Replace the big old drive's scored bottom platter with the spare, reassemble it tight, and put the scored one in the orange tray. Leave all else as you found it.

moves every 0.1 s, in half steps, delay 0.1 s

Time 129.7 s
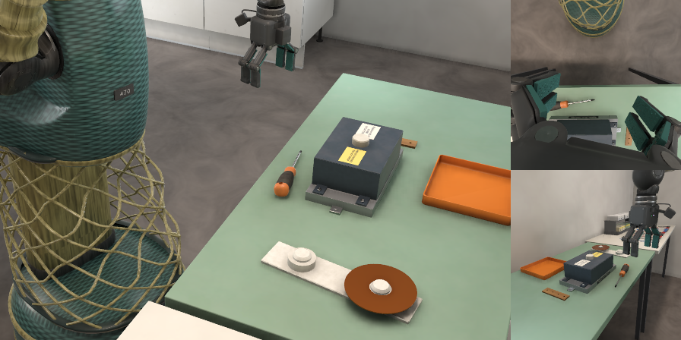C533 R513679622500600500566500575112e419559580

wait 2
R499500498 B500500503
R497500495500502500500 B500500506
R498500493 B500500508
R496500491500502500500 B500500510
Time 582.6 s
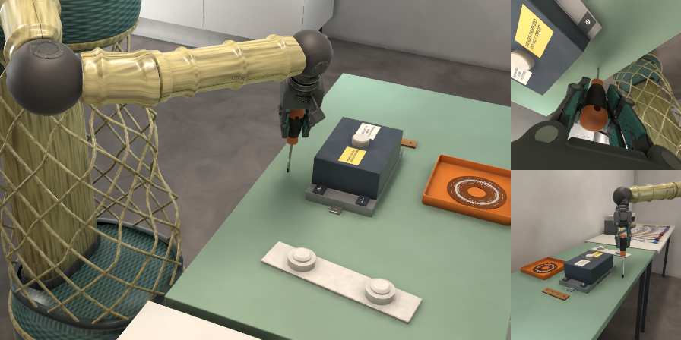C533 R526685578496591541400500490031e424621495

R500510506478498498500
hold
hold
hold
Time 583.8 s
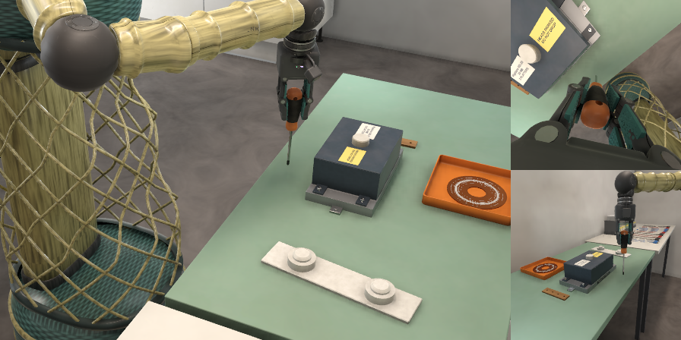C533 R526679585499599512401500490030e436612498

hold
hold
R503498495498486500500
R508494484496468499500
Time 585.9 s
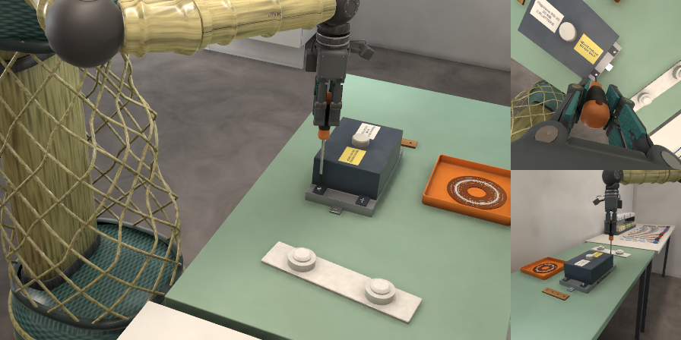C533 R541671563500600500496500400030e440602499

R500506500
hold
hold
hold
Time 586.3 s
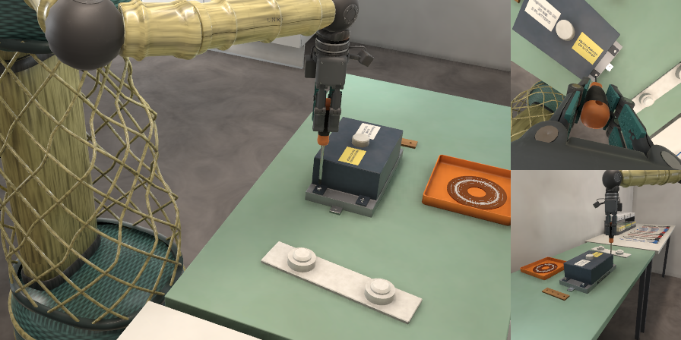C533 R540673563500600500496500400030e439603499

R500504502
R500508502502498500500
R501510502
R500508500
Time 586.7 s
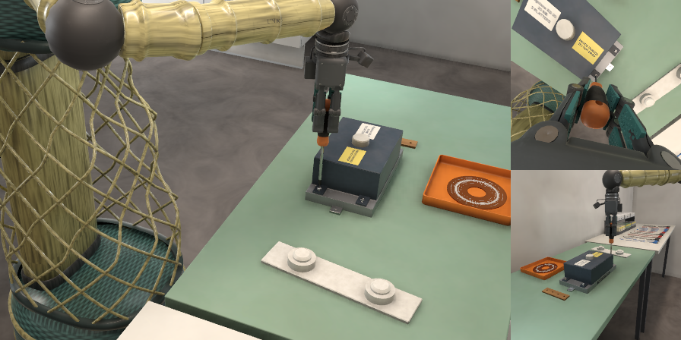C533 R540674563500600500496500400030e439603499

R500508500
R500508502
R500498502
hold
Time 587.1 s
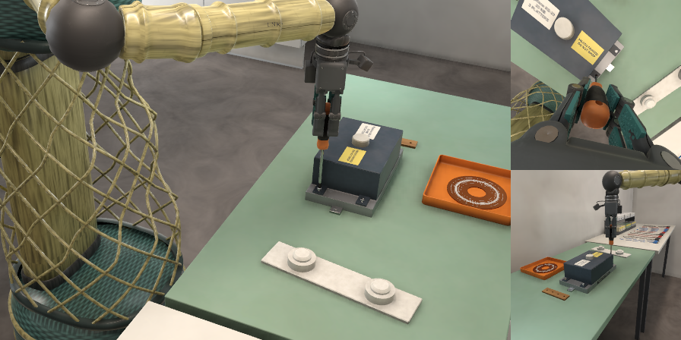C533 R540676563500600500496500400030e440604499

hold
hold
hold
hold
R501500502500492500500
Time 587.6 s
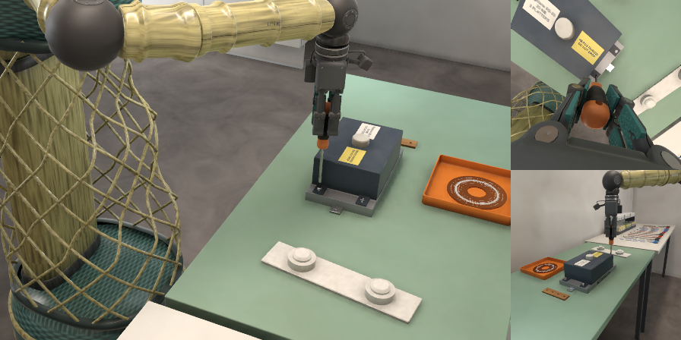C533 R540675563500600500496500400030e439603499

R501502502500490500500
R501504502500512500500
R500504502500540500500e498506500
R500500502500568500500e496510499
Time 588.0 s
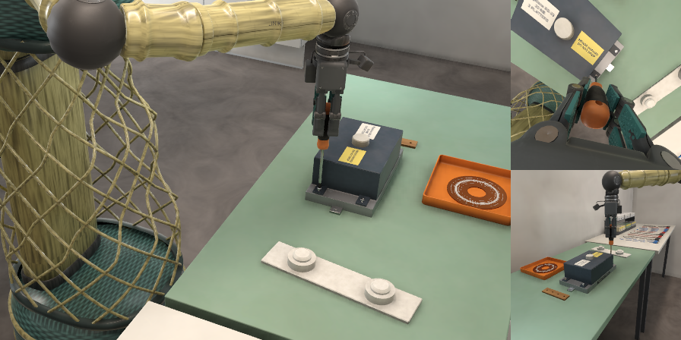C533 R541676563500600500492500400030e440603499

R500500500502588500500e496510499
R502500500502598500500e496510499
R500500502500600500500e501510502
R500500502500600500500e501510502
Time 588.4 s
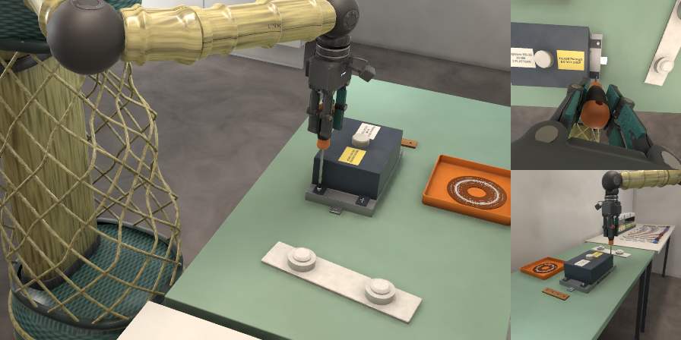C533 R541676563500600500432500427030e440605499

R500500500502600500500
R500500500502598500500e496510499
R500500500500598500500e500514502
R500500500500600502500e501512502
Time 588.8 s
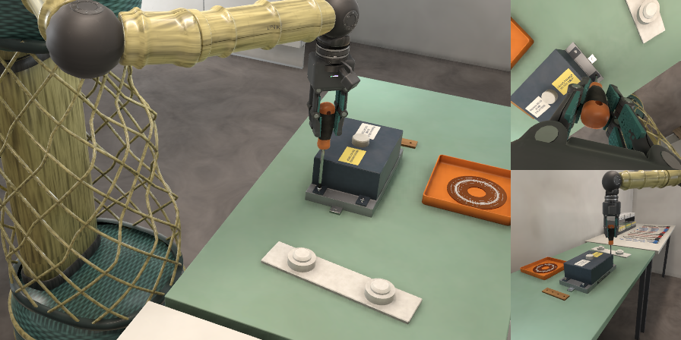C533 R541676562500600500400500493030e439607499

R500500500501600502500
R500500502500600500500e496510499
R498500501500600500500
R500500500502598500500e498514501
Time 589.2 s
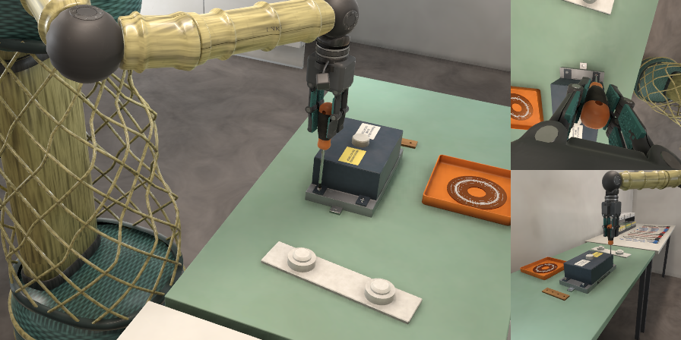C533 R541676562500600500423501564030e439609499

R500500500501600502500
R500500502501600502500e500514502
R498500501502600500500
R498500501502598500500e498514501
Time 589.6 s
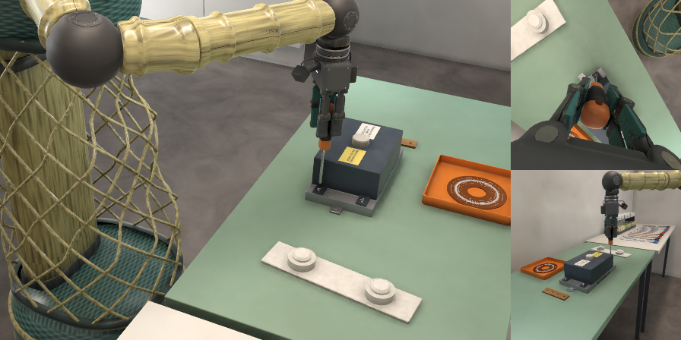C533 R541676562500600500488500599030e439611499

R500500502502600500500e496518501
R500500502502600500500
R500500502502598500500e498512501
R500500502502600500500e496516501
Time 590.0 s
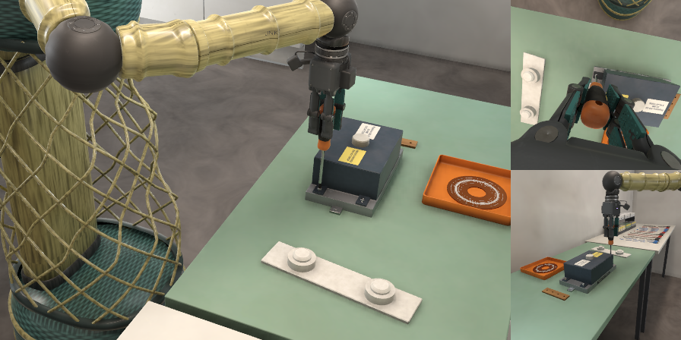C533 R540676562500600500559500581030e438613499

R499500504502600500500e496516501
R499500504502600500500e498514501
R499500504502600500500e498512501
R500500502502598500500e496514501
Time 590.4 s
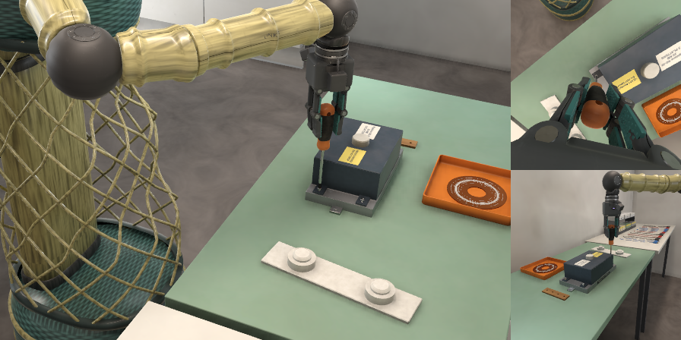C533 R540676562500600500598500518030e438616500

R500500502502598500500e499516504
R500500502500600500500e499516504
R500500502500570500500
R500500500500530500500
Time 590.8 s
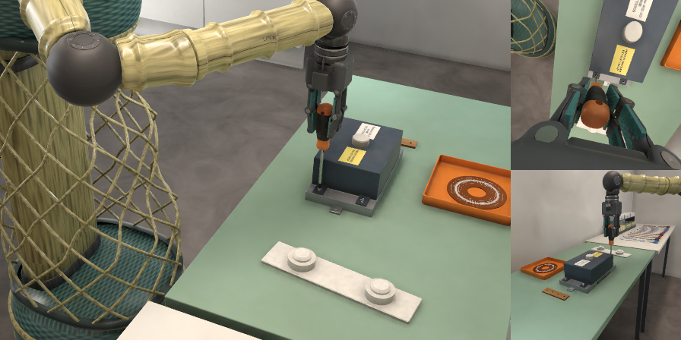C533 R540676563500600500586500448030e437619500

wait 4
R500502500
hold
hold
R500498500
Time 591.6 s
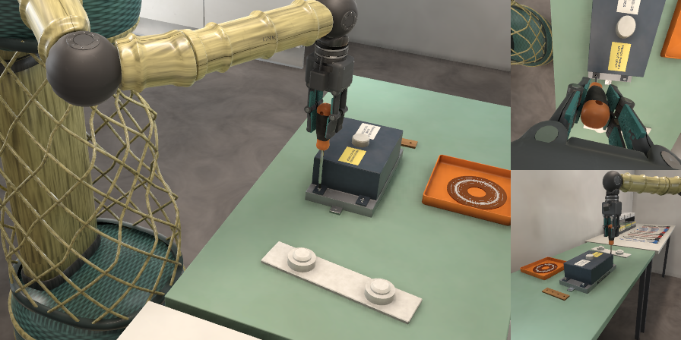C533 R540676563500600500582500443030e437619500

R500494500500494500500
R500494500500462500500e499496498
R500496500498426500500
R500498500498406500500e502488499
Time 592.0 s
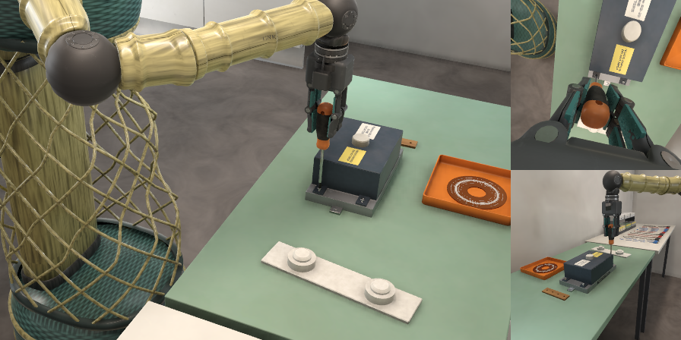C533 R540676562500600500592500460030e437619500

R502498500500402500500
R500502500500400500500e500490498
R500498500500400500500e500492498
R502498500500400500500
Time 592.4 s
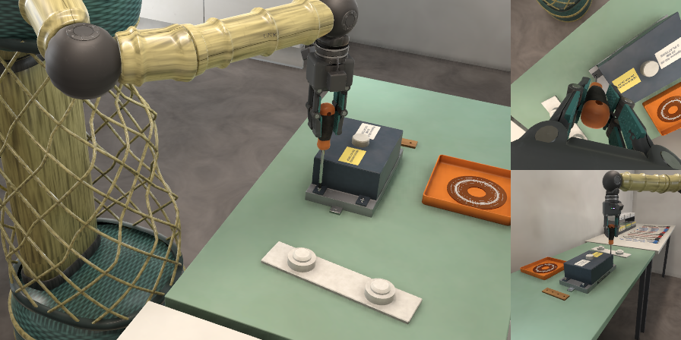C533 R540676562500600501594500534030e437616500

R502498500498400500500e504484499
R500498502498400500500e504492501
R500498502500400500500e504494501
R502498500500400500500
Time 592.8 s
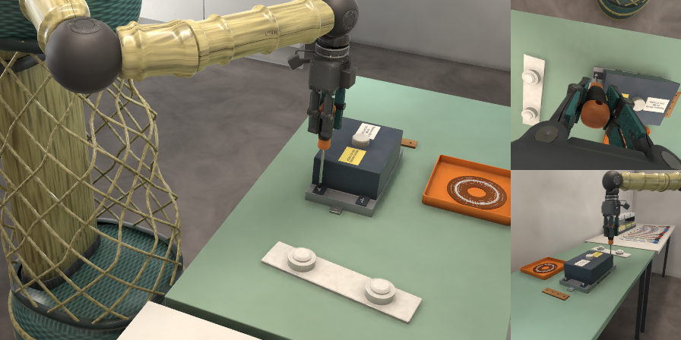C533 R540675562500600500545500589030e438613499

R502500500500400500500e502488499
R501498502500400500500e502496500
R499498504500400500500
R500498502500400500500e500488498
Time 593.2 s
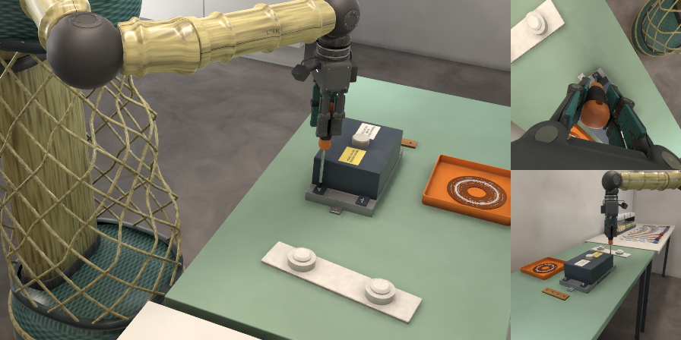C533 R541675562500600500471500596030e439611499

R500500502500400500500
R500500502500400500500e499492498
R501498502500400498500
R500500502500400500500e502494500
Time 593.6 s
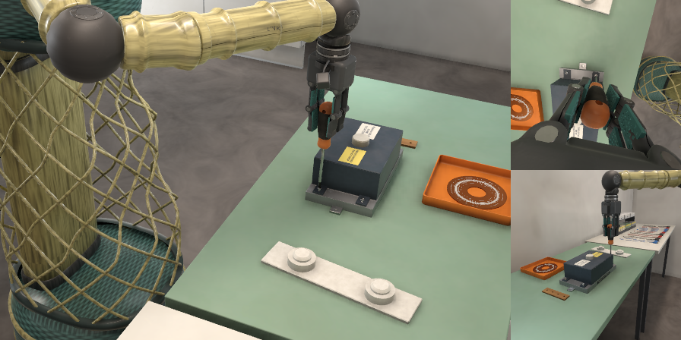C533 R541675562500600500413500549030e439609499

R500498502500400500500
R500500502500400500500e499492498
R500498502500400500500e502498500
R500500502500400500500
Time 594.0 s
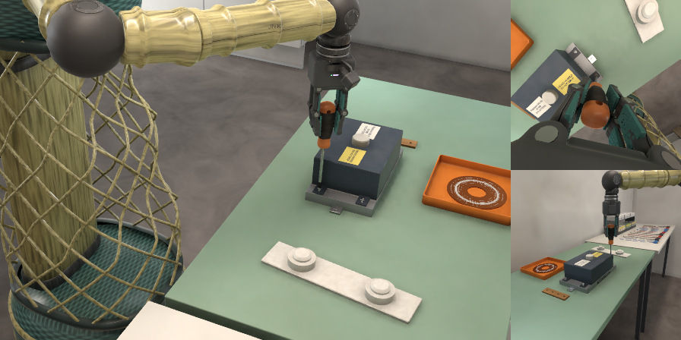C533 R541676562499600500403500476030e439606499

R500498502500400500500e502492500
R500500502500404500500
R500502502500430498500e502494500
R500506500500466500500
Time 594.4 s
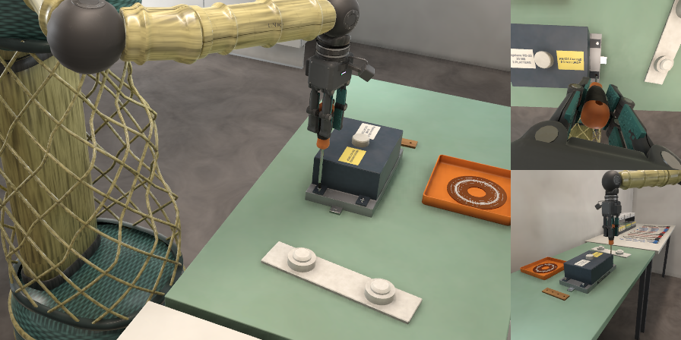C533 R541676563500600500443500418030e440605499

R500506500500504500500
R500504500500536500500e496510499
R500504502500568500500
R500504500500592500500e496510499
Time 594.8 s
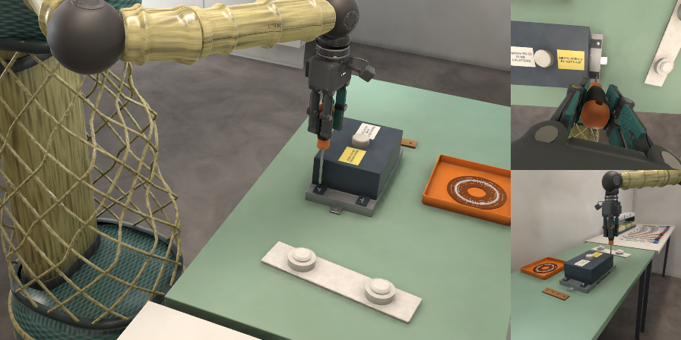C533 R541676563500600500435500424030e440605499

R500504500500602500500e500516502
R500504500500604500500
R500504500502604500500e500512502
R500504500502604500500e498516501
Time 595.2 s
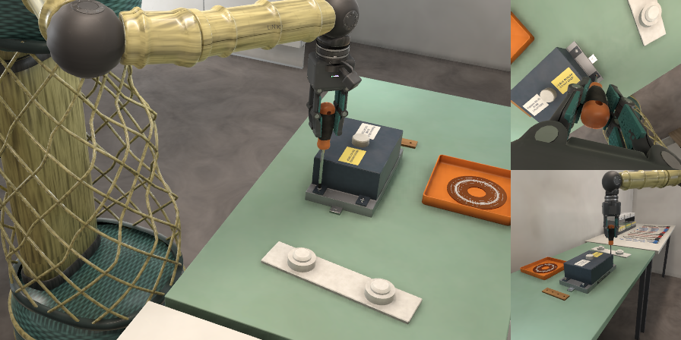C533 R541676562500600500401500489030e440606499

R500504500500604500500e500514502
R500504500500604500500e500514502
R500504500502604500500
R500504500502604500500e500512502
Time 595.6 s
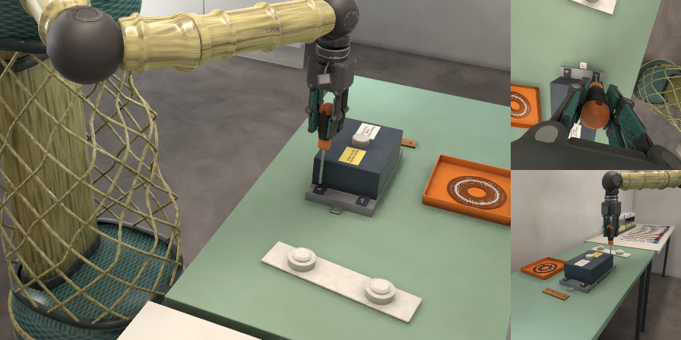C533 R541676562500600500421500562030e439609499

R498504500500604500500e498516501
R498504500500604500500e498516501
R498504500502602500500e498514501
R500504500502604500500e498514501
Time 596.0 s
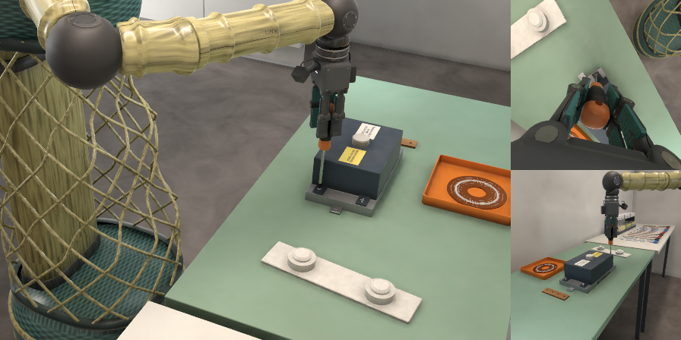C533 R541676562500600500486500599030e438611499

R500504500502604500500e498514501
R500504502502604500500e498514501
R500504502502604500500e498512501
R500504502502604500500e496514501
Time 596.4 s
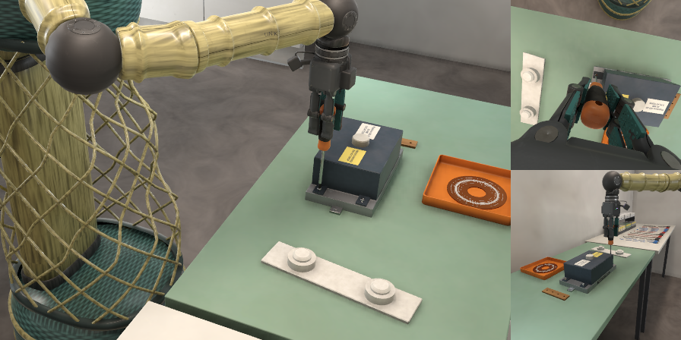C533 R541676562500600500559500581030e438614499

R500504502502604500500e494518500
R500504502502604500500e494518500
R500504502502604500500e494518500
R500504502502604500500e497520503
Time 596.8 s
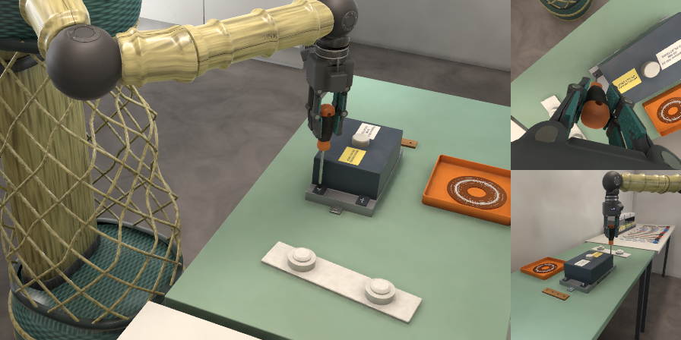C533 R540676562500600500599500516030e438617500

R500504502502604500500
R500504502500600498500e494516500
R500504502500564498500
R500504500500526500500
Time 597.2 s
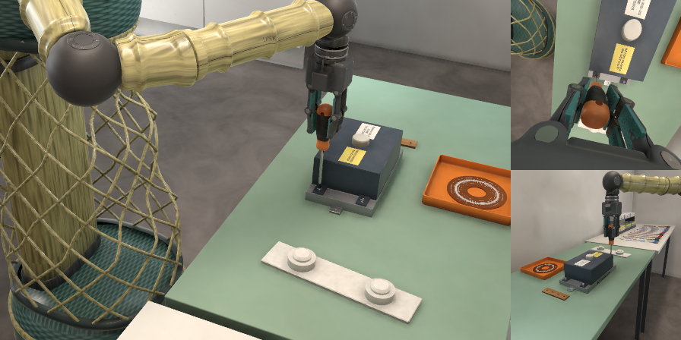C533 R540676562500600499585500447030e437619500

hold
hold
R500498500
R500494500500494500500
R500494500500462500500e502496500
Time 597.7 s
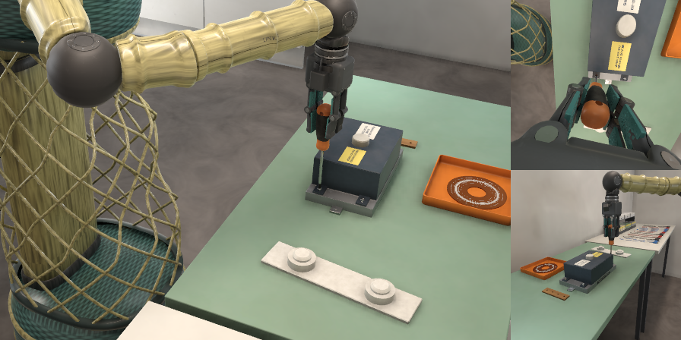C533 R540676562500600500582500443030e437620500

R500498502500426500500
R500500502500408500500e500490498
R502498500500402500500
R502498499500400500500e502488499
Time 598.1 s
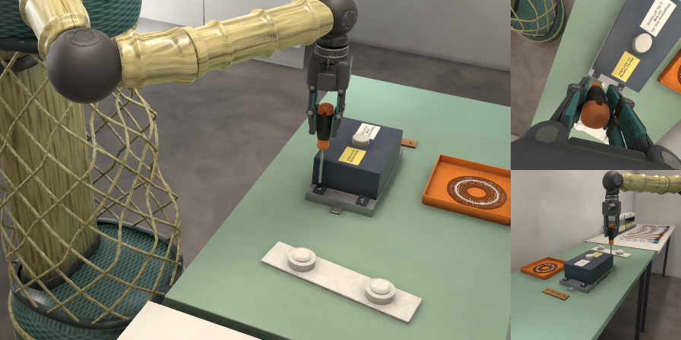C533 R540676562500600500599500486030e437618500

R500498500500400500500e500490498
R500500502500400500500e500490498
R502498500500400500500e502488499
R502498500500400500500
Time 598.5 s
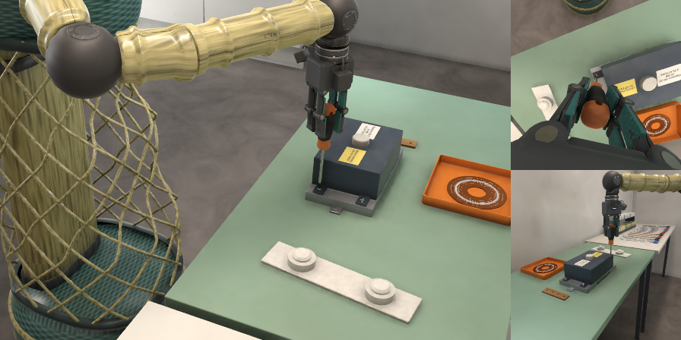C533 R540676562500600500581500558030e438615500

R500500502500400500500e500488498
R500498502500400498500e499490498
R500500502500400500500e500492498
R502498500500400500500e506492501
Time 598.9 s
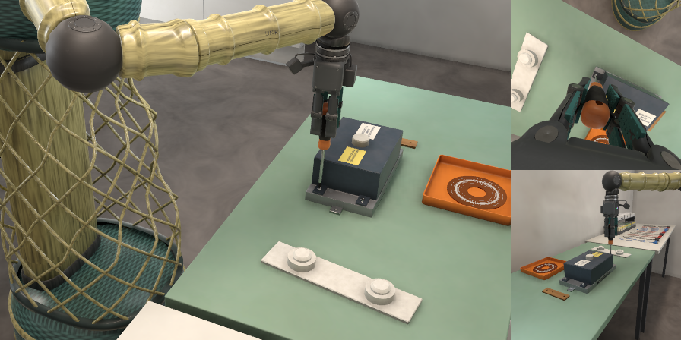C533 R541676562500600501519499598030e438612499

R501500502498400500500
R500498502500400500500e500488498
R500498502500400500500e502496500
R500498502500400500500
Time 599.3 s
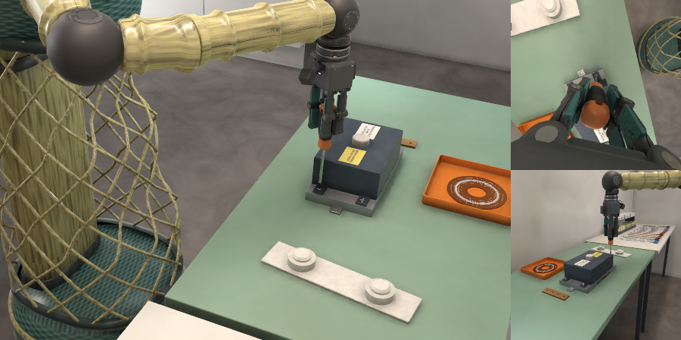C533 R541676562500600500446500584030e439610499

R501500502500400500500e500488498
R501498502500400500500e499494498
R500498502498400500500e502496500
R500498502500398500500
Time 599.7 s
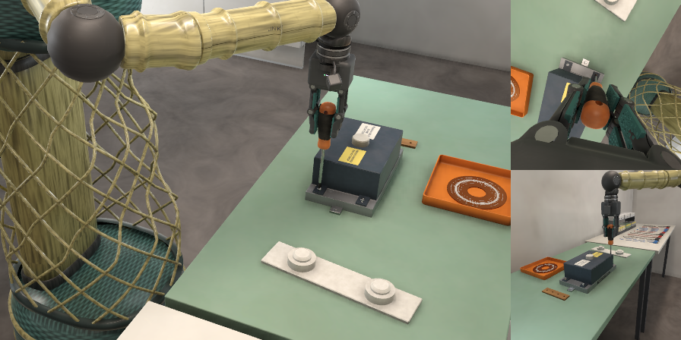C533 R541676562499600500403499523030e439608499

R500500502500400500500e499490498
R500498502500400498500
R498500501500400500500e497494497
R500498500500404500500
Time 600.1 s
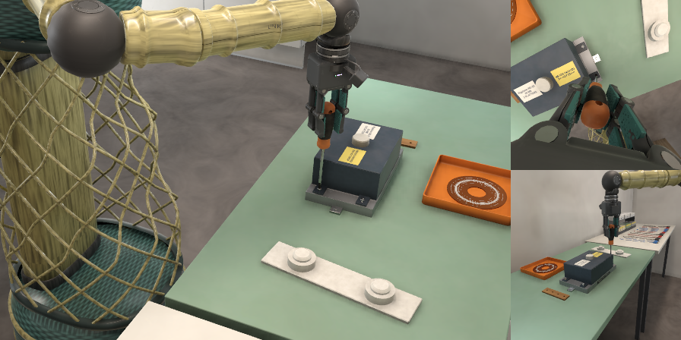C533 R541676563500600500414500450030e440606499

R500502502500432500500e500498500
R500506502500466500500
R500508502500504500500
R500504500500536500500
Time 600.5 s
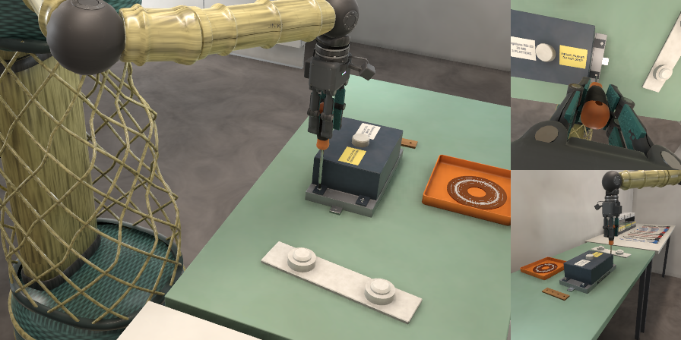C533 R540676563500600500449500414030e440605499

R500504500500568500500e496510499
R500504500500592500500e500516502
R500504500500602500500e500516502
R500504500500604500500
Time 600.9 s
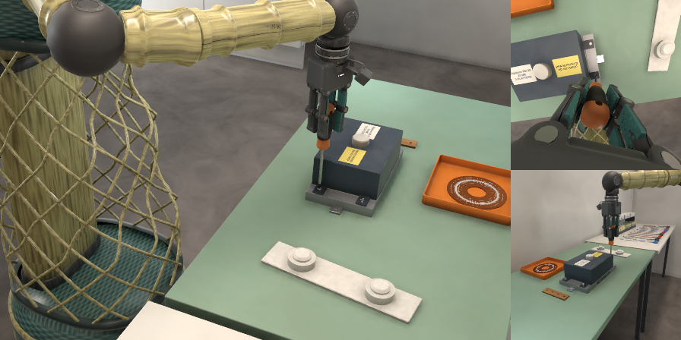C533 R541676563500600500417500444030e439606499

R500504500500604500500e496510499
R500504500500604500500e498518501
R500504500500604500500
R500504498502604500500e500510502
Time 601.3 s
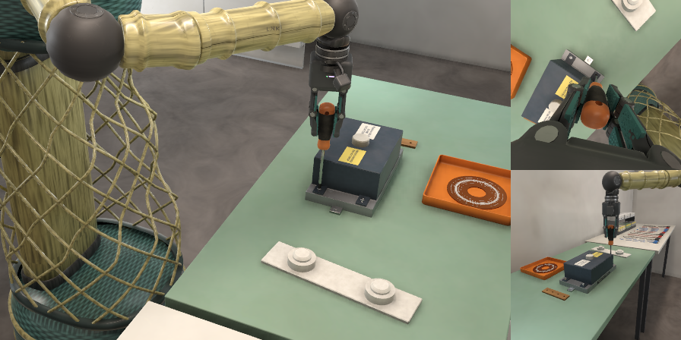C533 R541676563500600500402500518030e439609499

R500504500502604500500e498516501
R500504500500604500500e500514502
R500504500500604500500e500512502
R500504500502604500500e498514501
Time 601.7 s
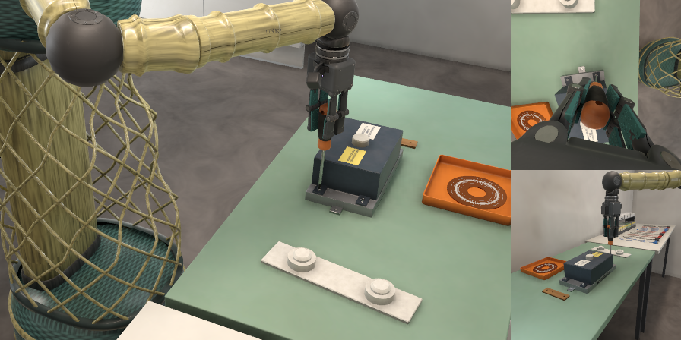C533 R541676562500600500442500582030e439611499

R498504500502602500500e498514501
R498504501502602500500e498514501
R498504501502604500500e498514501
R500504502502604500500e496516501
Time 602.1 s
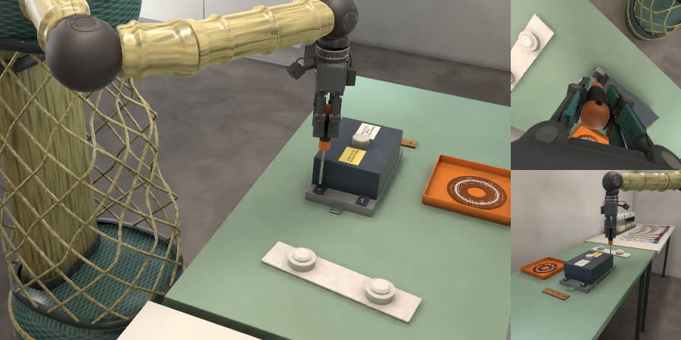C533 R541676562500600500515500599030e438613499

R500504502502604500500e496516501
R500504502502604500500e496514501
R500504502502604500500e496514501
R500504502502604500500e494518500
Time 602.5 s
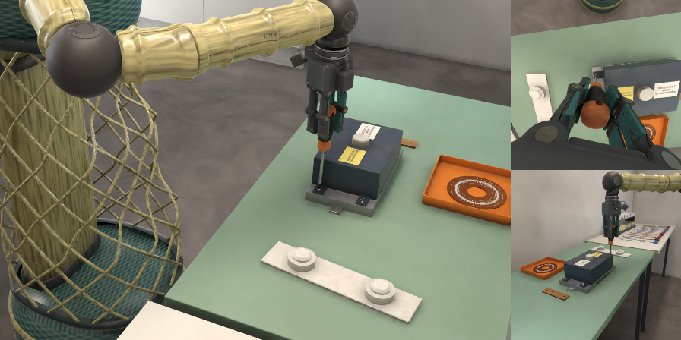C533 R540676562500600500580500560030e438616500

R500504502502604500500e494518500
R500504502502604500500e497518503
R500504502500604498500e497518503
R500504502500598498500
